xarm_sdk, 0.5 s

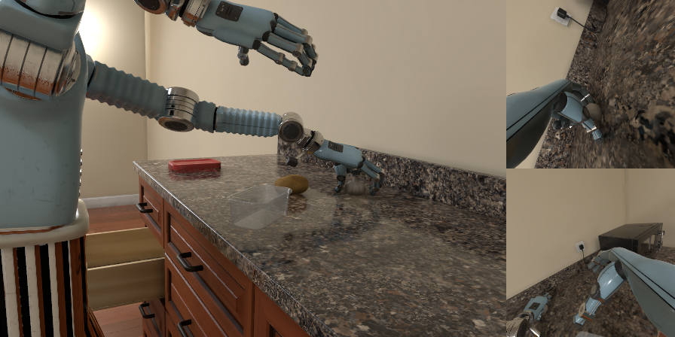R 446 -129 1235, 57 50 -65, 65 -76 -2, 108, tips 16 23 126, 25 155 127, 7 155 127, -11 156 122, -28 156 103. L 794 36 923, 34 30 -89, -74 67 -6, 73, tips 16 -44 128, 25 -134 127, 7 -134 127, -9 -63 72, -21 -61 63. Camera 46 -848 1182, 44 88 -19, 90 -44 3
right.set_servo_cartesian([445.5, -128.8, 1235.1, -178.4, -49.8, 39.0])
right.set_gripper_position(850)
right.move_thumb(16.1, 22.8, 126.3)
right.move_index(24.9, 155.3, 127.3)
right.move_middle(6.5, 155.1, 127.3)
right.move_ring(-11.4, 155.8, 122.5)
right.move_little(-28.0, 155.9, 103.0)
left.set_servo_cartesian([794.1, 36.0, 922.5, -176.3, 27.1, -130.4])
left.set_gripper_position(578)
left.move_thumb(16.3, -44.1, 127.6)
left.move_index(25.4, -134.1, 127.0)
left.move_middle(7.0, -133.8, 127.4)
left.move_ring(-9.4, -62.7, 72.1)
left.move_little(-20.7, -60.6, 63.0)

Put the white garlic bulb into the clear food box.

right.set_servo_cartesian([445.9, -128.8, 1235.2, -178.4, -49.8, 39.0])
left.set_servo_cartesian([792.9, 37.2, 921.2, -177.0, 26.8, -130.7])
left.set_gripper_position(339)
left.move_thumb(16.3, -61.1, 127.8)
left.move_index(26.0, -116.8, 127.8)
left.move_middle(6.9, -117.4, 127.4)
left.move_ring(-9.3, -63.0, 71.5)
left.move_little(-19.9, -60.8, 63.1)
